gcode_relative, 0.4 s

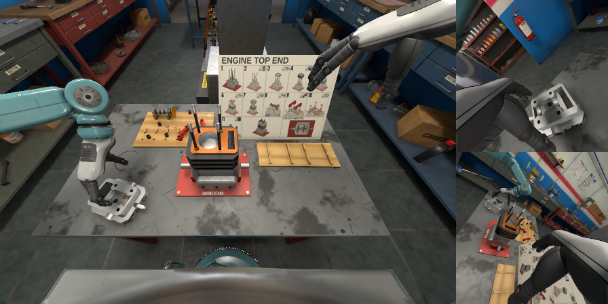R 432 -216 329, 0 0 -100, 50 87 0, 96, tips 16 -12 123, 21 105 124, 4 106 126. L 358 315 105, 1 0 -100, 100 -7 1, 96, tips 15 12 123, 21 -106 124, 4 -106 126. Base. Head 0 55. Camera 181 0 496, 57 0 -82, 0 -100 0

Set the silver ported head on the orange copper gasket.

T1 G91 G1 X0.0 Y0.0 Z0.0 A0.0 B0.0 C0.0 S95.6
T2 G91 G1 X-22.1 Y22.9 Z-16.4 A-0.1 B0.4 C-12.6 S96.0
